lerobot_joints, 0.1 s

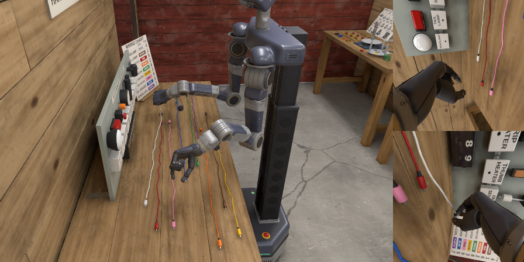R joints 23 9 -36 97 -37 -62 -13, 530 -280 902, 19 -74 -65, 97 25 0, 2, tips 15 36 125, 16 60 125, 6 45 63, -10 42 56, -22 42 51. L joints 55 5 -7 114 27 -66 -89, 420 491 973, 33 69 -65, -90 43 0, 13, tips 15 -27 124, 15 -66 125, 6 -44 74, -10 -40 66, -21 -39 60. Torso joints 635. Base. Camera 408 1407 1733, -5 -85 -52, -100 6 0
{"right_j1.pos": 23.5, "right_j2.pos": 9.0, "right_j3.pos": -35.9, "right_j4.pos": 96.7, "right_j5.pos": -37.2, "right_j6.pos": -62.0, "right_j7.pos": -12.9, "right_grip.pos": 2, "right_thumb_x.pos": 15.1, "right_thumb_y.pos": 35.8, "right_thumb_z.pos": 124.5, "right_index_x.pos": 15.6, "right_index_y.pos": 60.1, "right_index_z.pos": 125.4, "right_middle_x.pos": 6.4, "right_middle_y.pos": 45.1, "right_middle_z.pos": 63.1, "right_ring_x.pos": -9.8, "right_ring_y.pos": 42.5, "right_ring_z.pos": 56.3, "right_little_x.pos": -21.9, "right_little_y.pos": 41.8, "right_little_z.pos": 51.2, "left_j1.pos": 55.0, "left_j2.pos": 5.5, "left_j3.pos": -6.7, "left_j4.pos": 113.8, "left_j5.pos": 26.8, "left_j6.pos": -65.7, "left_j7.pos": -89.3, "left_grip.pos": 13, "left_thumb_x.pos": 15.0, "left_thumb_y.pos": -27.2, "left_thumb_z.pos": 124.4, "left_index_x.pos": 15.1, "left_index_y.pos": -66.0, "left_index_z.pos": 125.2, "left_middle_x.pos": 6.2, "left_middle_y.pos": -43.8, "left_middle_z.pos": 74.2, "left_ring_x.pos": -9.9, "left_ring_y.pos": -40.5, "left_ring_z.pos": 65.8, "left_little_x.pos": -21.3, "left_little_y.pos": -39.0, "left_little_z.pos": 59.7, "t1.pos": 635.1, "forward.pos": 0.0, "left.pos": 0.0, "turn_left.pos": 0.0}

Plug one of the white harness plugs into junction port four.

{"right_j1.pos": 22.7, "right_j2.pos": 6.8, "right_j3.pos": -37.3, "right_j4.pos": 101.1, "right_j5.pos": -32.8, "right_j6.pos": -59.8, "right_j7.pos": -20.6, "right_grip.pos": 0, "right_thumb_x.pos": 15.7, "right_thumb_y.pos": 43.7, "right_thumb_z.pos": 122.2, "right_index_x.pos": 17.1, "right_index_y.pos": 51.8, "right_index_z.pos": 123.6, "right_middle_x.pos": 6.4, "right_middle_y.pos": 45.1, "right_middle_z.pos": 64.1, "right_ring_x.pos": -10.6, "right_ring_y.pos": 42.5, "right_ring_z.pos": 56.6, "right_little_x.pos": -21.3, "right_little_y.pos": 41.1, "right_little_z.pos": 50.9, "left_j1.pos": 54.9, "left_j2.pos": 5.5, "left_j3.pos": -6.8, "left_j4.pos": 113.7, "left_j5.pos": 26.8, "left_j6.pos": -65.7, "left_j7.pos": -89.3, "left_grip.pos": 13, "left_thumb_x.pos": 14.8, "left_thumb_y.pos": -26.8, "left_thumb_z.pos": 124.1, "left_index_x.pos": 14.4, "left_index_y.pos": -66.3, "left_index_z.pos": 125.0, "left_middle_x.pos": 6.1, "left_middle_y.pos": -43.5, "left_middle_z.pos": 74.8, "left_ring_x.pos": -9.9, "left_ring_y.pos": -40.5, "left_ring_z.pos": 65.9, "left_little_x.pos": -21.1, "left_little_y.pos": -39.0, "left_little_z.pos": 59.8, "t1.pos": 635.1, "forward.pos": 0.0, "left.pos": 0.0, "turn_left.pos": 0.0}
